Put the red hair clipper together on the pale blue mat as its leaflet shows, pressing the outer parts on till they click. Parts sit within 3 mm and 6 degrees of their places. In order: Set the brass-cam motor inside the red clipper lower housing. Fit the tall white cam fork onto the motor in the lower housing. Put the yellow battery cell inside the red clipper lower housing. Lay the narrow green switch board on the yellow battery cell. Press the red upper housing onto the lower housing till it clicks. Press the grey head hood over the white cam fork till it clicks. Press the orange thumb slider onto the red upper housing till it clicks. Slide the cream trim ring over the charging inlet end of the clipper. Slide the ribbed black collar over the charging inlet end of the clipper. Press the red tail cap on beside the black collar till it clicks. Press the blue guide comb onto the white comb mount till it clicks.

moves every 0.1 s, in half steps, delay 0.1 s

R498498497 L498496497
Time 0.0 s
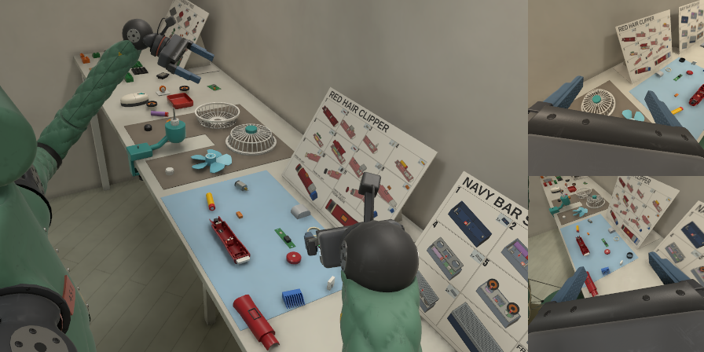C533 R536622401501552585598485508110e521672258 L462624590591540486475524406110e331694573

R498498497
hold
Re499500503 L499498498e502496499
Le501496497
Re493494497 Le500496496
Re493494497 L500498496e501496495
R501500497e492490495 Le501494495
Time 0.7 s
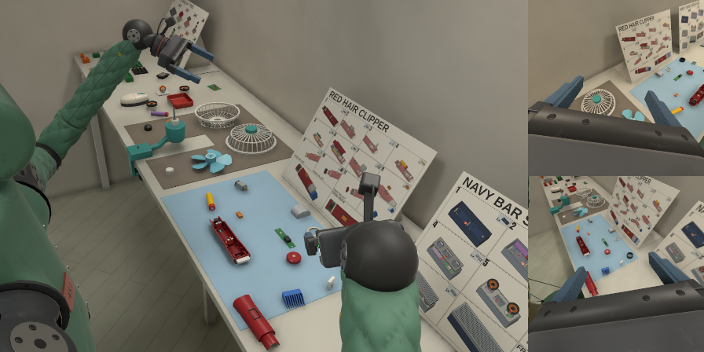C533 R536622401501552585598485508110e520671257 L462624590591540486475524406110e331694572

Re491488494 Le500494493
Re490486492 Le499494491
Re489484493 Le501492490
Re488482491 Le500492488
Re487480489 Le499492487
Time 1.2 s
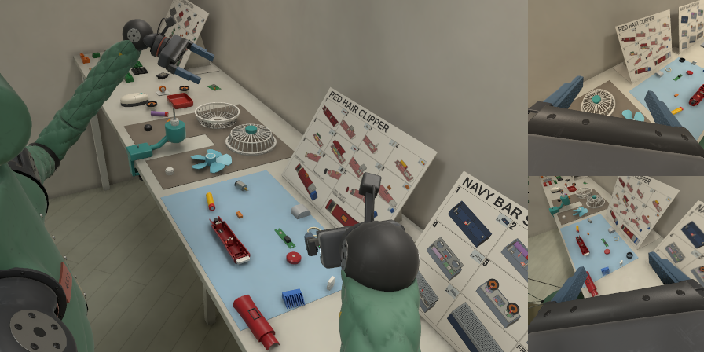C533 R537622401501552585598485508110e517667254 L462624590591540486475524406110e331694570

Re485478490 Le499490487
Re484476489 Le498490485
Re484474489 Le497488483
Re483472487 Le499486482
Re482470490 Le497486480
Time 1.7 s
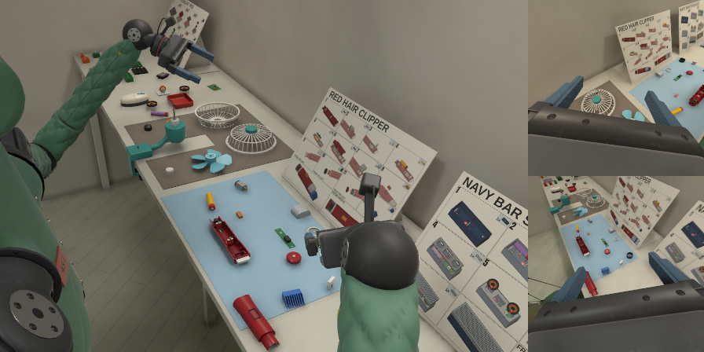C533 R537622401501552585598484508110e512660250 L462624590591540486475524406110e330692565

Re481468488 Le496486479
Re482468490 Le496484479
Re482466490 Le496484479
Re482466490 Le496482479
Re483466492 Le496480479
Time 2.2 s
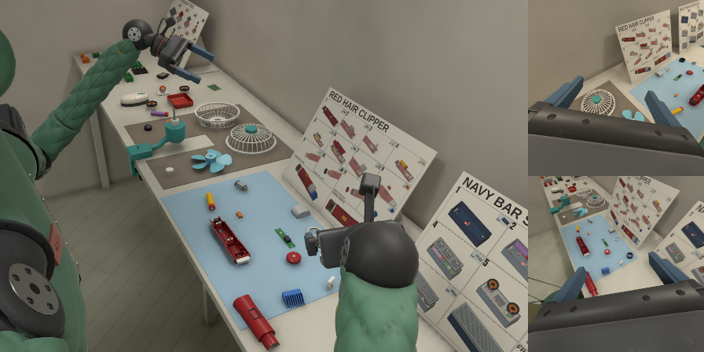C533 R537622401501552585598484508110e507650246 L462624590591540486475524406110e329688559

Re486468492 Le495480480
Re487470494 Le495482480
Re487470494 Le497480480
Re488470496 Le496478479
Re488468496 Le496478479
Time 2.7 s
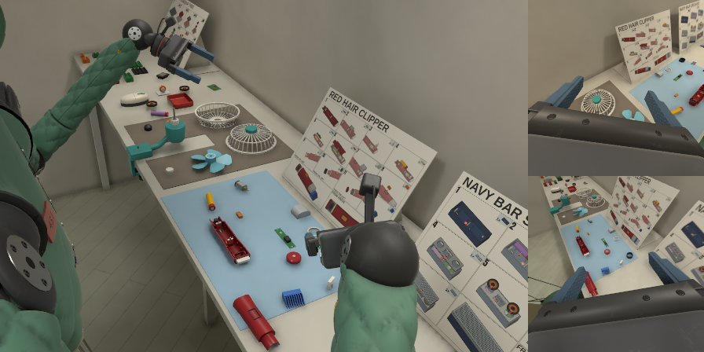C533 R537623401501552585598484508110e502640242 L462624590591540486475524406110e327684553

Re488468496 Le496476479
Re488470496 Le496476479
Re489472497 Le496478479
Re490472499 Le497476480
Re490472499 Le497476480
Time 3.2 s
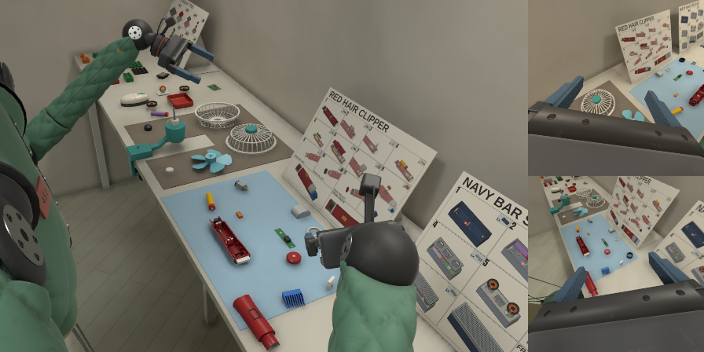C533 R537623401501552585598485508110e498630240 L462624590591540486475524406110e326679547

Re491474501 Le497476480
Re491476501 Le497476480
Re491476501 Le497474480
Re492476502 Le499474479
Re492476502 Le499474479
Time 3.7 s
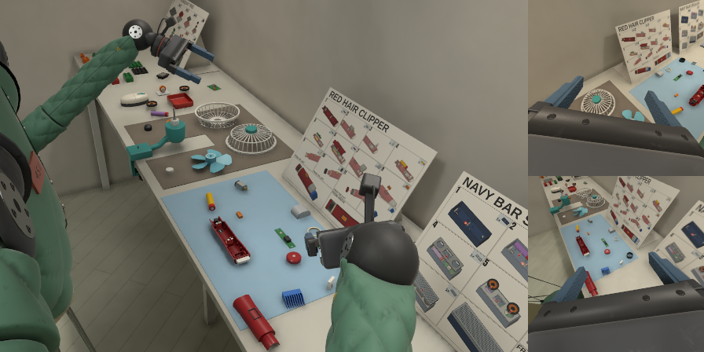C533 R537623401501552585598485508110e494622239 L462624590591540486475524406110e324673541

R498496497e493480504 Le500476484
Re495486503 Le500480488
Re496490505 Le501482490
Re499492505 Le502484492
R497496499e499492505 Le501484495
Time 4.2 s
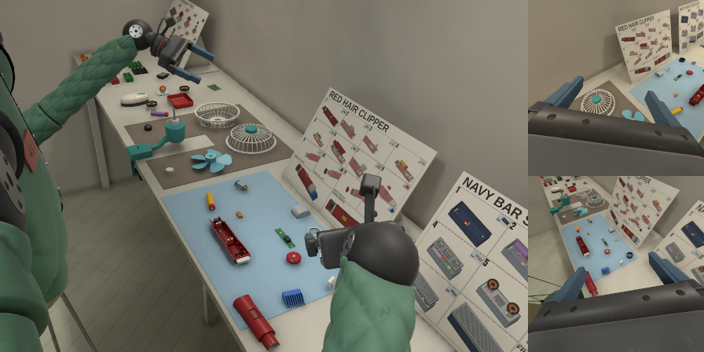C533 R537622401501552585598485508110e492615238 L462624590591540486475524406110e323667536

Re499496505 L497496499e501488495
Le502490496
hold
R499496498e501502506 Le503494501
Re503502505
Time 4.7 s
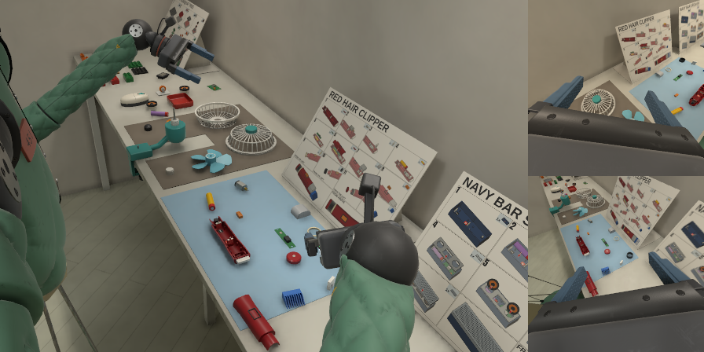C533 R536623401501552585598485508110e491612238 L462624590591540486475524406110e323665534

hold
hold
hold
hold
L507512484505504509460
L515530467509508518460
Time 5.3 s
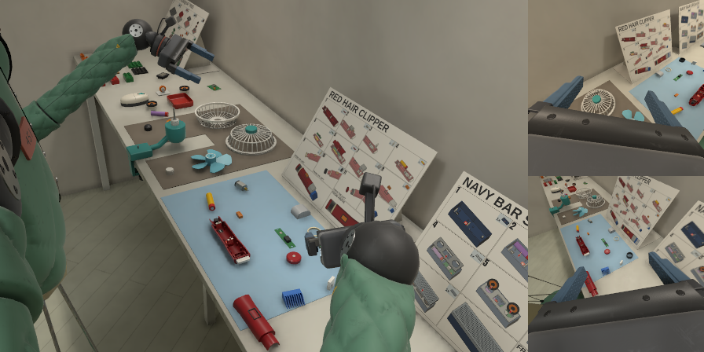C533 R537622401501552585598485508110e491612238 L462624590591540486475524406110e323664534

L524550448513512529460
L533564435518514538460
L538572428520518544474
L540576427519518547500e526436573
L537578426517516548500e545442573
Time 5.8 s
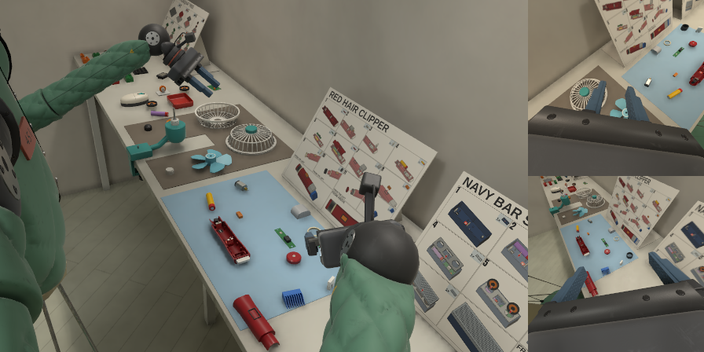C533 R537622401501552585598485508110e491612238 L469638577575565484458526413036e321653544

L537578426515514547500e562452568
L534578428515514547500e579466557
L533576431515514545500e596486542
L534576433515512545500e607508526
L533578435516512542500e614524510
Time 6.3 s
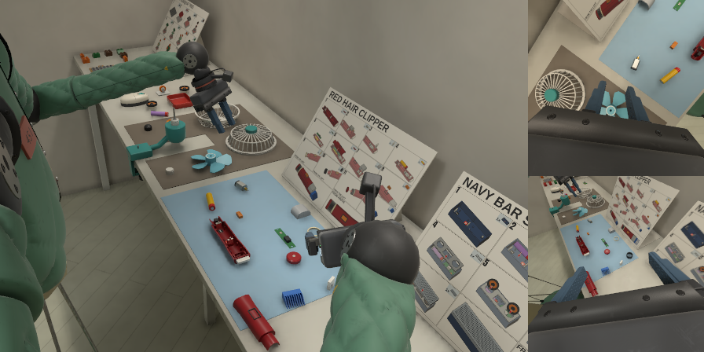C533 R537622401501552585598485508110e491611238 L479660559539591488438516423036e336643560

L533578435515512540500e615534496
L531578439514512538500e609538487
L525568449511510530500e593534483
L516556465508506521500e564514494
L506538480505502511500e535494507
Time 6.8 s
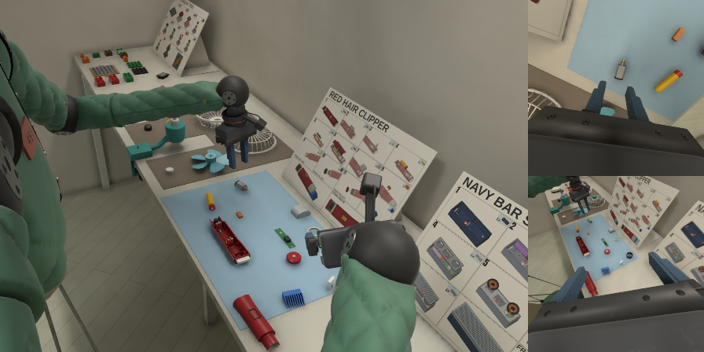C533 R537622401501552585598485508110e491611238 L488680544505600498428502431036e362650559

L500522493e519486512
L498508501e509490506
hold
hold
hold
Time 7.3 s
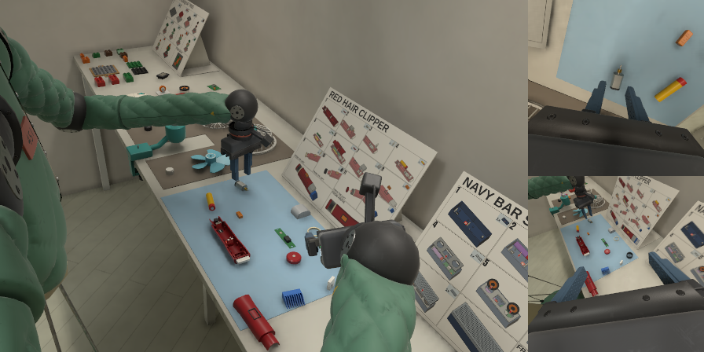C533 R537622401501552585598485508110e491611237 L489686541500600500427500432036e365647561

hold
L497498499
L495496499
hold
hold
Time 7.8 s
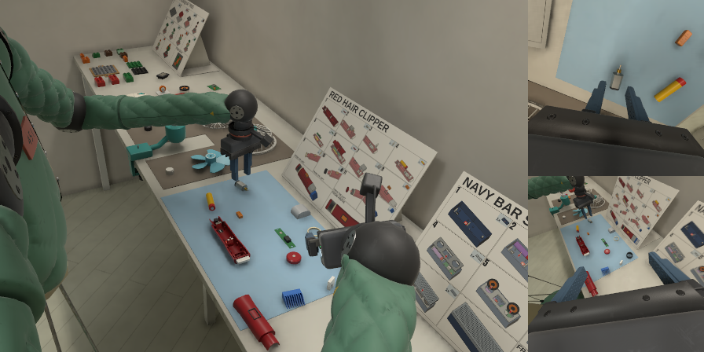C533 R537622401501552585598485508110e491611238 L489686541500600500427500432036e365647561

hold
L498516501500502500500
L496532500
L496536500
L497528499
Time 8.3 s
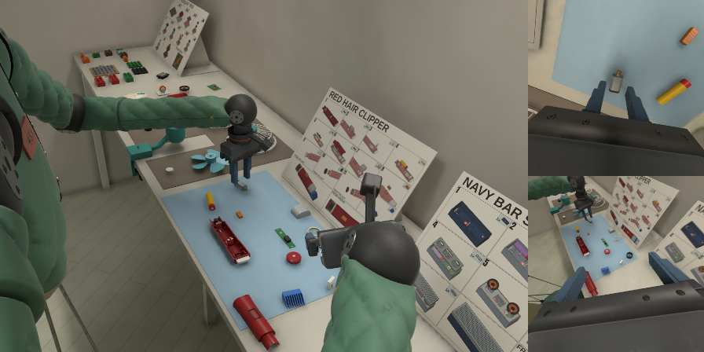C533 R537622401501552585598485508110e491611238 L488690541500600500426500432036e364648561

L498514501
hold
hold
L498498501500500500482
hold
hold
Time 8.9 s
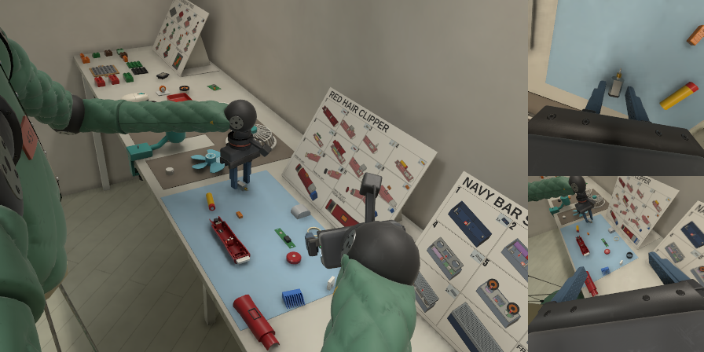C533 R537622401501552585598485508110e491611238 L488693541500600500426500432036e364649560

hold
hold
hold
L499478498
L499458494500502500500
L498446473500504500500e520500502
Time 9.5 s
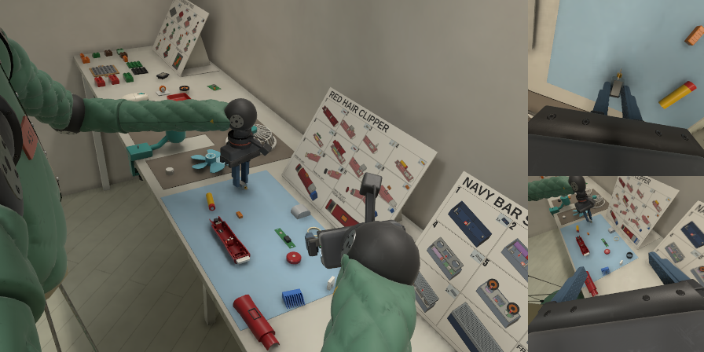C533 R537622401501552585598485508110e491611238 L489691541500600500426500433021e364648560

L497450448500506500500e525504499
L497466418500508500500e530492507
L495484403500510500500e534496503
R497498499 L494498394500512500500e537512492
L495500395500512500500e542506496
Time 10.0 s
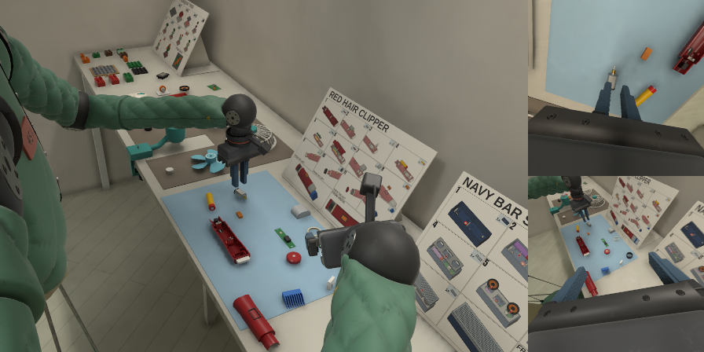C533 R537622401501552585598485508110e491611238 L488683523500600500422500438018e369646562

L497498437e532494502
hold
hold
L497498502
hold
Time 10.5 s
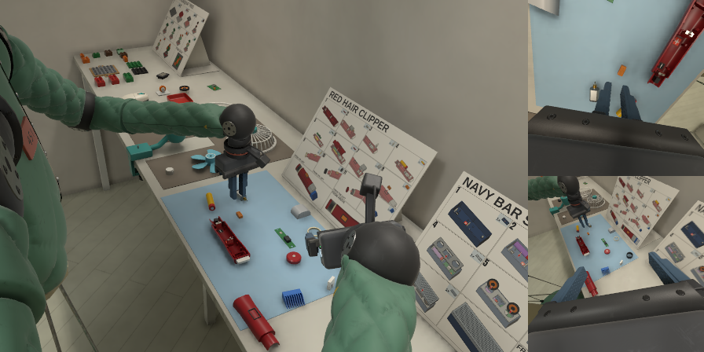C533 R537622401501552585598485508110e491611238 L488683512500600501419500441018e374647562

L499498505500498500518
L499498522500496500500
L499496540500490500500
L499498559499486498500
L498502567499484498500
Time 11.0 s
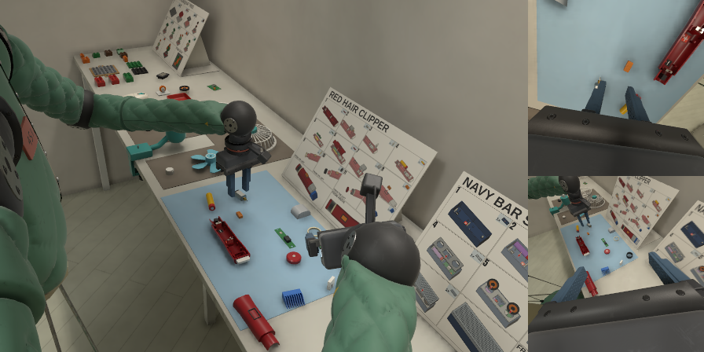C533 R537622401501552585598485508110e491611238 L488683517500600501422500437036e372645563

L498508558500486500500
L498512543500490500500
L499512522
R497498499 L498508508
L498504501
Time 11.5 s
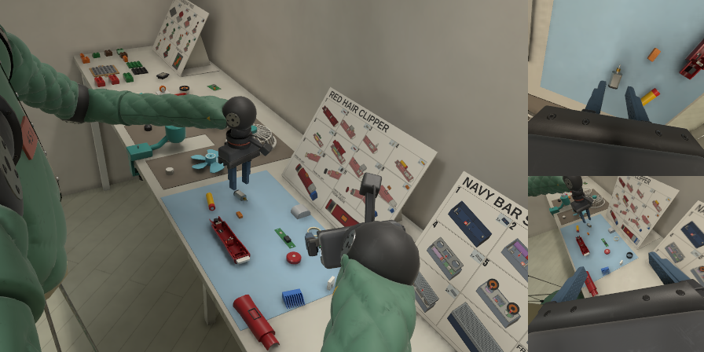C533 R537622401501552585598485508110e491611238 L488685528500600500428500431036e368642565

hold
hold
hold
L500514500500506500500
L501530502500510500500
L499534503500510500500
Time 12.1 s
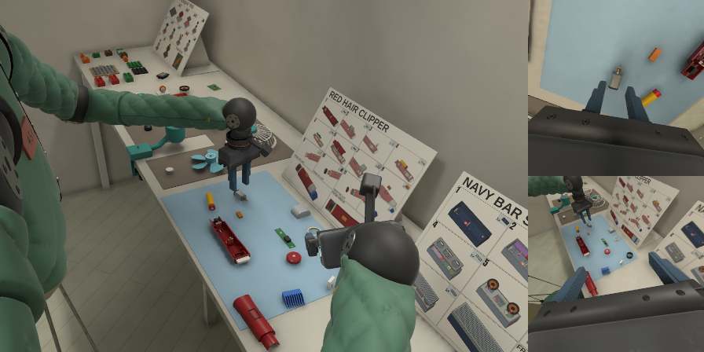C533 R537622401501552585598485508110e491611238 L488687528500600500427500432036e368643565

L498526501
L498516501
hold
hold
L497498499500500500481
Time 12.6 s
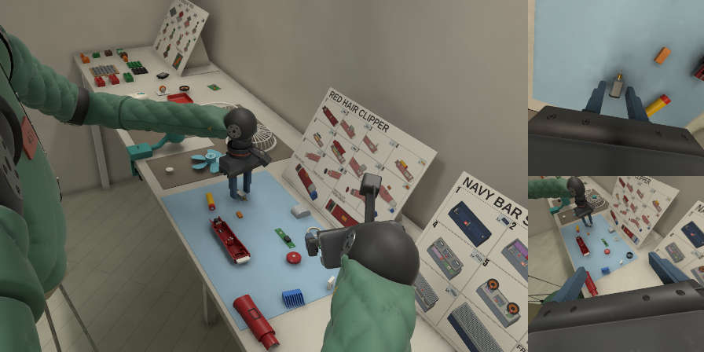C533 R537622401501552585598485508110e491611238 L489693529500600500424500435036e368644564

hold
hold
hold
hold
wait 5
L498478501e506502499
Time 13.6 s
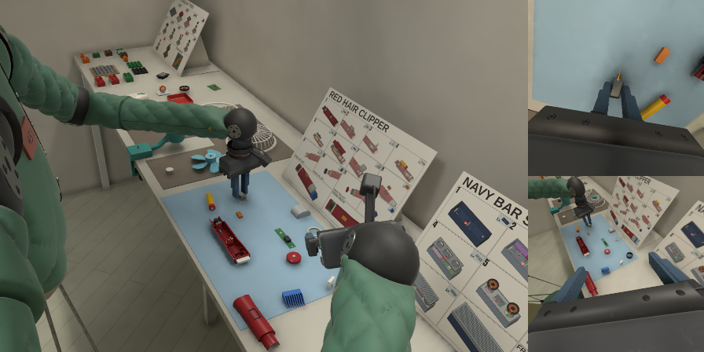C533 R537622401501552585598485508110e491611238 L489693529500600500424500435021e368644564

L498458497e510498501
L497446476499504498500e517500501
L497448448500506500500
L496466420500508500500
L496484402500510500500
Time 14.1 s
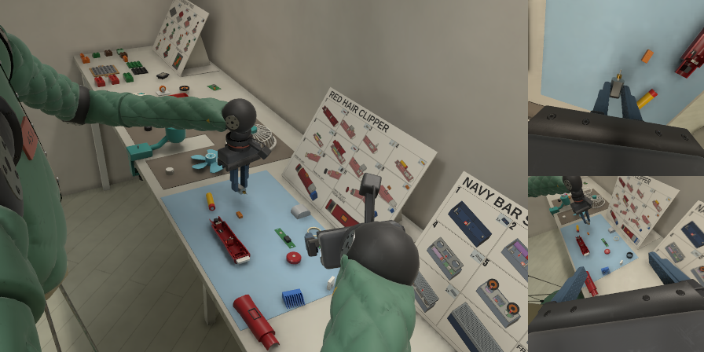C533 R537622401501552585598485508110e491611238 L488684524500600500423500437021e370644564

L495498391500512500500
L496498393500512500500e552512485
L496498393500512500500e557510486
L495496395498512501500e564502489
L495500395498512501500e566506486
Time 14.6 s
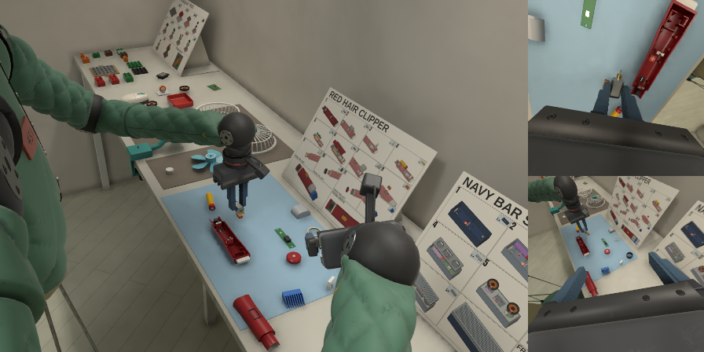C533 R537622401501552585598485508110e491611238 L488683497500600501417501445021e381648560

L496496402500512500500e569496491
L496502416499510498500e561494493
L496508439497506499500e543500490
L495512465
L495510484500502500500
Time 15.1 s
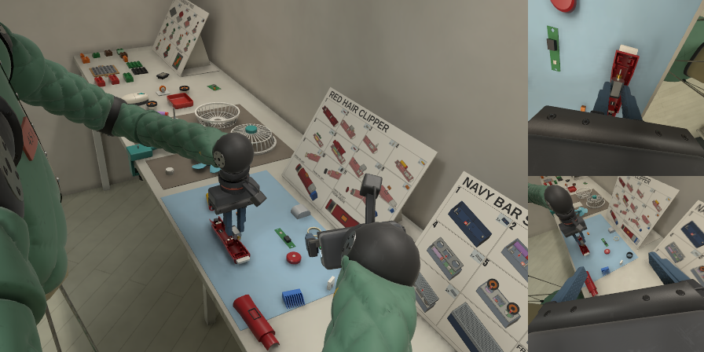C533 R537622401501552585598485508110e491611238 L487684474500600500412500452021e395648557

L496506498
hold
hold
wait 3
L499496503
hold
